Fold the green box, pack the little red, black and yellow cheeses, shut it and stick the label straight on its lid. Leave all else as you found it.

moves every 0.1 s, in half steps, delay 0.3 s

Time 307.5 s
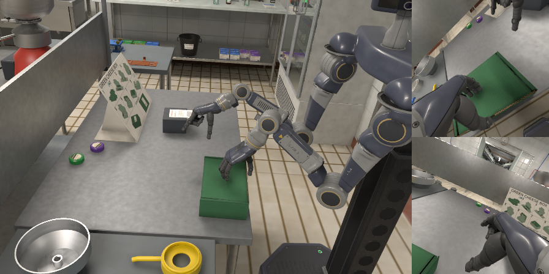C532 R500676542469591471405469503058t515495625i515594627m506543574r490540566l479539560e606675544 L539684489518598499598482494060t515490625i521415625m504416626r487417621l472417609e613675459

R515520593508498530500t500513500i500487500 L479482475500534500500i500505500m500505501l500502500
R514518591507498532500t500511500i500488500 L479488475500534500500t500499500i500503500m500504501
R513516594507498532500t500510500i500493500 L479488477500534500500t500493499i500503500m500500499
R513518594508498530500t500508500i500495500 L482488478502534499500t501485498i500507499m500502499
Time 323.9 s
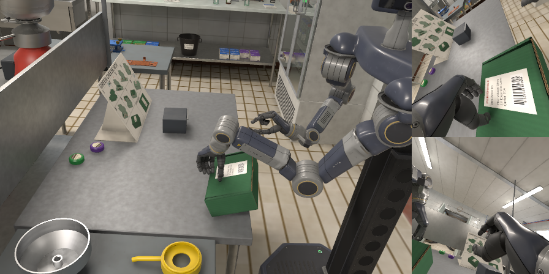C532 R558666541405528489471405515012t515528625i515566626m507544574r490540566l478539560e659650599 L519686488510598483542481411048t515484624i519421625m504422626r487421621l472420609e589664459

Rt500486500i500513500 L506476499t500519499i503476498m500484499r500485500l500485498
Rt500478500i500521500 L511446495t500525500i503469495m500477500r500482500l500481495
Rt500474500i500526500 L519422484501496502500t500521499i501483498m500478500r500481500l500483493
Rt500475499i500525498 L528426466504488504500i499497501r500488500e499496503
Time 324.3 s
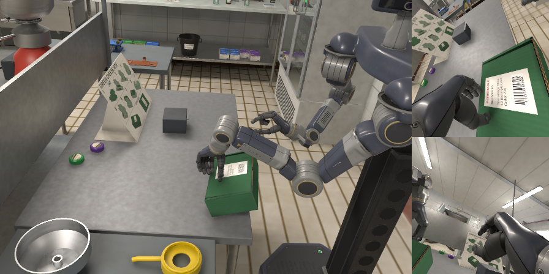C532 R558666541405528489471405515016t515525625i515568626m507544574r490540566l478539560e660650599 L520686488510598483541480411058t515488624i520411625m504419626r487418621l472415609e588664459

Rt500481498i501517498 L527452442511478508500r500493500
Rt500488498i501510498 L524476423513472509500i499505502r500496500
L520486414513468509500r500497500
L521488416513468509500
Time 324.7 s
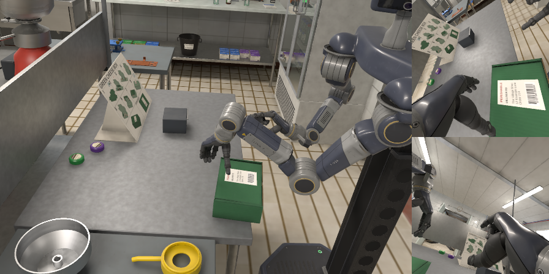C532 R558666541405528489471405515055t515499625i515596626m507544574r490540566l478539560e660650599 L523672484509598484545482413096t515511623i522389622m504396626r487398622l472397603e587663460

L521488418513470509500
L521486420512470510500
L521486420512468510500
L520486419514470511500
